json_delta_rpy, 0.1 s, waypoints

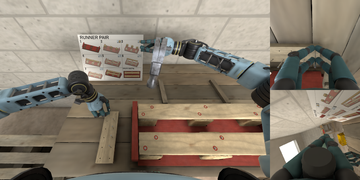R 618 -51 257, 25 97 0, -31 8 -95, 0, tips 19 22 128, 19 31 141, -19 12 140, -19 -12 140. L 368 158 23, 0 -18 -98, 100 0 0, 0, tips 19 7 131, 19 -7 131, -19 -7 131, -19 9 131. Base. Head 0 50. Camera 131 0 490, 63 0 -77, 0 -100 0

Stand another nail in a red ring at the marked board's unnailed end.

{"right": {"position": {"x": -0.1, "y": -0.7, "z": 0.4}, "rotation": {"roll": -0.1, "pitch": 2.6, "yaw": 0.1}, "thumb": {"thumb_x": 0.0, "thumb_y": 33.4, "thumb_z": -36.7}, "index": {"index_x": 0.0, "index_y": -61.0, "index_z": -21.0}, "middle": {"middle_x": 0.0, "middle_y": -12.6, "middle_z": -3.1}, "ring": {"ring_x": 0.0, "ring_y": 0.6, "ring_z": -0.3}}, "left": {"position": {"x": -1.0, "y": -3.2, "z": 11.7}, "grip": 0.01, "thumb": {"thumb_x": 0.0, "thumb_y": -2.1, "thumb_z": 0.1}, "index": {"index_x": 0.0, "index_y": 2.1, "index_z": -0.1}, "middle": {"middle_x": 0.0, "middle_y": 1.9, "middle_z": 0.2}, "ring": {"ring_x": 0.0, "ring_y": -2.3, "ring_z": -0.3}}, "base": {"forward": -0.2, "left": 0.6, "turn_left": 0.0}, "head": {"pan": -0.1, "tilt": 0.0}}
